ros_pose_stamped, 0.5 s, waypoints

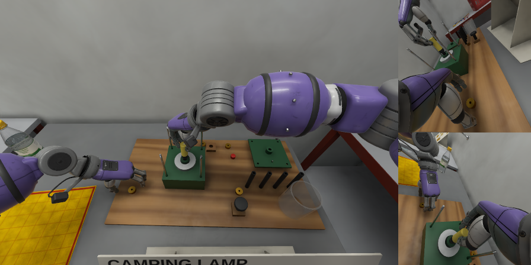R 475 50 908, 1 -2 -100, 64 77 -1, 14, tips 15 29 124, 23 58 125, 6 59 124, -10 43 56. L 401 237 776, 0 0 -100, -34 94 0, 69, tips 15 -4 125, 24 -89 126, 6 -88 126, -10 -40 66. Base. Head 0 47. Camera 174 0 1287, 68 0 -73, 0 -100 0
right_pose: {position: {x: 0.4747, y: 0.0504, z: 0.9079}, orientation: {x: 0.341, y: 0.940, z: -0.007, w: 0.007}}
right_gripper: {position: 0.0139}
right_thumb: {thumb_x: 0.0147, thumb_y: 0.0293, thumb_z: 0.1242}
right_index: {index_x: 0.0233, index_y: 0.0579, index_z: 0.1246}
right_middle: {middle_x: 0.0060, middle_y: 0.0586, middle_z: 0.1244}
right_ring: {ring_x: -0.0101, ring_y: 0.0429, ring_z: 0.0558}
left_pose: {position: {x: 0.4015, y: 0.2371, z: 0.7760}, orientation: {x: -0.173, y: 0.985, z: 0.000, w: 0.002}}
left_gripper: {position: 0.0692}
left_thumb: {thumb_x: 0.0149, thumb_y: -0.0042, thumb_z: 0.1246}
left_index: {index_x: 0.0238, index_y: -0.0891, index_z: 0.1257}
left_middle: {middle_x: 0.0060, middle_y: -0.0877, middle_z: 0.1255}
left_ring: {ring_x: -0.0098, ring_y: -0.0404, ring_z: 0.0656}
base: {forward: 0.0000, left: 0.0000, turn_left: 0.000}
head: {pan: 0.002, tilt: 0.820}

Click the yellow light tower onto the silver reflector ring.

right_pose: {position: {x: 0.4745, y: 0.0503, z: 0.8948}, orientation: {x: 0.341, y: 0.940, z: -0.008, w: 0.007}}
right_gripper: {position: 0.0000}
right_thumb: {thumb_x: 0.0169, thumb_y: 0.0464, thumb_z: 0.1191}
right_index: {index_x: 0.0218, index_y: 0.0497, index_z: 0.1214}
right_middle: {middle_x: 0.0055, middle_y: 0.0506, middle_z: 0.1210}
right_ring: {ring_x: -0.0101, ring_y: 0.0425, ring_z: 0.0562}
left_pose: {position: {x: 0.4017, y: 0.2371, z: 0.7675}, orientation: {x: -0.173, y: 0.985, z: 0.000, w: 0.002}}
left_gripper: {position: 0.0539}
left_thumb: {thumb_x: 0.0149, thumb_y: -0.0117, thumb_z: 0.1246}
left_index: {index_x: 0.0238, index_y: -0.0826, index_z: 0.1257}
left_middle: {middle_x: 0.0063, middle_y: -0.0779, middle_z: 0.1255}
left_ring: {ring_x: -0.0099, ring_y: -0.0405, ring_z: 0.0650}
base: {forward: -0.0001, left: 0.0000, turn_left: 0.000}
